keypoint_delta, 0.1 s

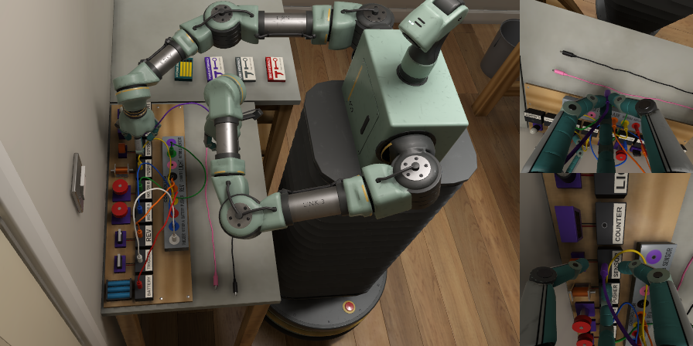R -181 1232 832, 1 100 4, 92 0 -40, 43, tips 0 -38 147, 24 14 146, -20 12 145. L 41 1148 778, 3 100 7, 78 2 -63, 0, tips 0 12 147, 5 -5 146, -4 -3 145. Base. Camera 1297, 10 85 52, 99 -12 0

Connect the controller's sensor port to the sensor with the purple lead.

R499496501492499504508499497t500501500i506503500m493503501 L500500500496500503503500497t500486492i485511489m513509490 B500500500
